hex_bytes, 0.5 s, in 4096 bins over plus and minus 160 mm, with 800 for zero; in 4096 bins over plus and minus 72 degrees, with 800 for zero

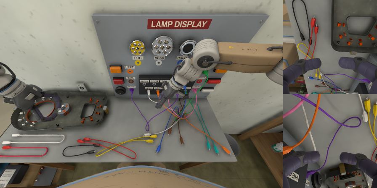R 88 463 323, -37 93 4, -37 -11 -92, 29, tips 0 -23 130, 0 23 130. L -350 398 230, 30 95 4, -12 0 99, 26, tips 0 22 130, 0 -21 130. Base. Head 0 50. Camera 1468, 0 77 63, 100 0 0

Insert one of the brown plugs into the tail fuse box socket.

96F99087E67D8B5409C54800800800800800800800800800800800800CBE800800800800800800800800800800800
